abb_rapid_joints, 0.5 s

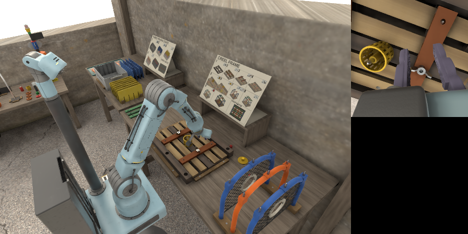R joints -1 29 10 120 24 11 -51, 553 111 112, 35 22 -91, 52 -86 -1, 32. Torso joints 497. Base. Camera -10 -622 950, 39 70 -60, 84 -54 -8
MoveAbsJ [-1.1,29.4,10.2,119.7,24.4,11.3,-50.7], vmax, fine, tool0;
g_MoveTo 32.1;
Set_torso [496.7];
Set_base [0.0,0.0,0.0];

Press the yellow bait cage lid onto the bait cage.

MoveAbsJ [-2.2,38.6,-4.9,99.9,9.0,38.0,-56.8], vmax, fine, tool0;
